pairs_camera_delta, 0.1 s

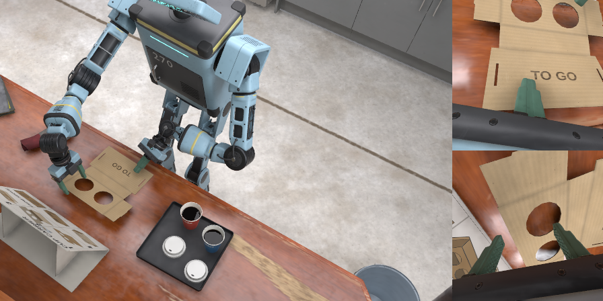R -566 122 1833, 14 71 69, 56 -63 54, 80. L -355 76 1966, -64 77 9, -69 -62 37, 0. Base. Camera 1676, 9 -59 -80

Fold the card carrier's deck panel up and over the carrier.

R: position x=-1 y=+11 z=+14 rotation rx=+0.1 ry=+0.0 rz=+0.0 | L: position x=+2 y=+7 z=+9 rotation rx=+0.9 ry=+1.1 rz=-0.8 | base forward=+0 left=+0 turn_left=+0.0
